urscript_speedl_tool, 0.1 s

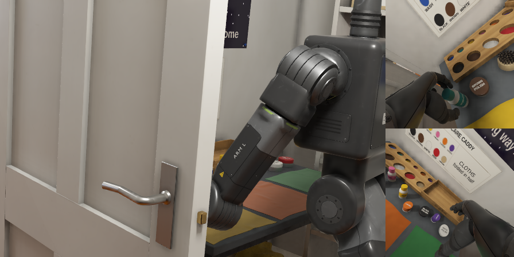R 322 349 1941, 0 100 0, -80 0 59, 96, tips 15 -12 123, 21 106 124, 4 106 125, -13 107 122, -28 104 102. L -114 467 1554, 0 100 0, 74 0 -67, 50, tips 15 -14 124, 24 -79 126, 6 -80 125, -10 -40 66, -22 -39 60. Base. Camera 537, 2 20 98, 100 -8 0

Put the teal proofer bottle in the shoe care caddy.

speedl(in_tool([0.000, 0.000, 0.000, 0.00, 0.00, 0.00]), a=5) # right
rq_move(0) # right
set_thumb([0.000, 0.000, 0.000]) # right
set_index([0.000, 0.000, 0.000]) # right
set_middle([0.000, 0.000, 0.000]) # right
set_ring([0.000, 0.000, 0.000]) # right
set_little([0.000, 0.000, 0.000]) # right
speedl(in_tool([-0.003, -0.001, 0.009, 0.00, 0.00, 0.00]), a=5) # left
rq_move(142) # left
set_thumb([0.001, -0.018, 0.000]) # left
set_index([0.000, 0.025, 0.000]) # left
set_middle([0.000, 0.019, 0.000]) # left
set_ring([0.000, 0.000, 0.000]) # left
set_little([0.000, 0.000, 0.000]) # left
set_base([0.000, 0.000, 0.00])
